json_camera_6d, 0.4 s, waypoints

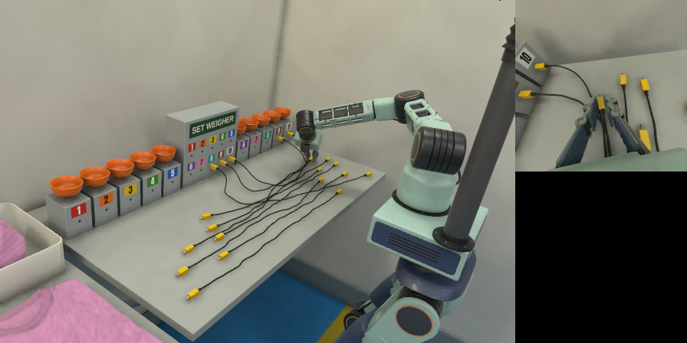R 222 -66 1770, 19 39 90, 92 26 -30, 18. Camera 1518, 11 -90 -42
{"arm": {"position": [0.222, -0.066, 1.770], "rotation": [0.353, -0.884, 0.307, 0.917, 0.262, -0.302], "gripper": 0.018}}

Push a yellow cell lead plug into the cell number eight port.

{"arm": {"position": [0.221, -0.066, 1.770], "rotation": [0.353, -0.884, 0.308, 0.917, 0.262, -0.302], "gripper": 0.000}}
